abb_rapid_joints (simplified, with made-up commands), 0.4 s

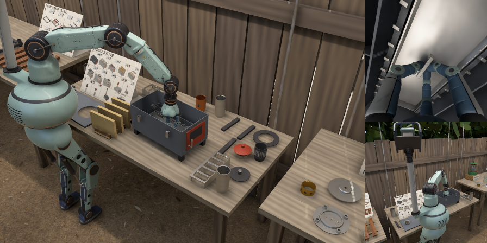R joints 57 72 66 0 42 -53, 295 -526 728, -9 0 -100, 99 -7 -9, 4, tips 0 -14 147, 6 6 144, -6 5 144. Torso joints 310. Base. Camera -925 -1542 1902, 65 49 -58, 61 -79 0
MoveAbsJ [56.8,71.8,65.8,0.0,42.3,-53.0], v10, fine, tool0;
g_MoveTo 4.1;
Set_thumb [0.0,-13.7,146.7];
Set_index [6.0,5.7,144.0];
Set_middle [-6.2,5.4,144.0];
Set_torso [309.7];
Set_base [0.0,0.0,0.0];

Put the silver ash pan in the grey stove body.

MoveAbsJ [56.7,72.4,65.4,-0.1,42.1,-52.9], v20, fine, tool0;
g_MoveTo 0.5;
Set_thumb [0.0,-2.5,140.8];
Set_index [-1.8,-0.4,138.8];
Set_middle [1.1,-1.4,138.9];
